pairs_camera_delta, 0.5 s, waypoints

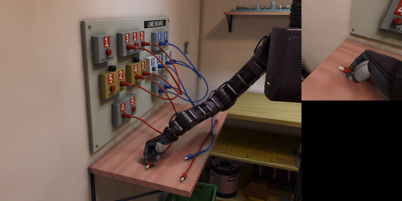R -2 230 1048, -21 96 -18, -91 -13 40, 3, tips 13 28 104, 13 50 105, 6 37 57, -8 34 51, -17 34 46. Base. Camera 547, 0 -95 -30

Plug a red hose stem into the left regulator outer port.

position x=+20 y=-59 z=-13 grip=-3 thumb thumb_x=+1 thumb_y=+15 thumb_z=-5 index index_x=+2 index_y=-14 index_z=-5 middle middle_x=+0 middle_y=+0 middle_z=-4 ring ring_x=+0 ring_y=+1 ring_z=-4 little little_x=+0 little_y=+1 little_z=-4 | base forward=+0 left=+0 turn_left=+0.0
